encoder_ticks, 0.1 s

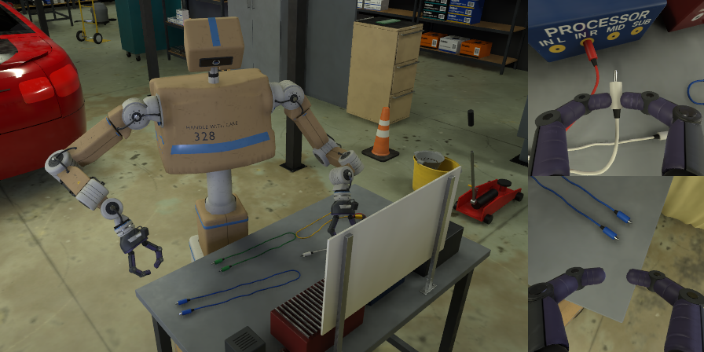R joints 7 62 -22 114 -49 -19 153, 382 -312 101, 47 39 -79, 64 -77 0, 22, tips 0 -19 130, 0 19 131. L joints 2 32 5 107 -66 -46 173, 424 336 78, 57 -18 -80, 3 -97 24, 8, tips 0 12 129, 0 -12 130. Torso joints 631. Base. Camera 1568 -352 1054, -83 29 -48, 33 94 -1
2125,2758,1793,3344,1494,1836,3791,22,0,-19,130,0,19,131,2075,2408,2108,3263,1302,1523,4014,8,0,12,129,0,-12,130,631,0,0,2048

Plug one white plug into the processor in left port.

2125,2757,1792,3342,1495,1836,3790,22,0,-19,130,0,19,130,2069,2317,2210,3217,1323,1432,3972,0,0,-3,119,0,13,111,631,0,0,2048
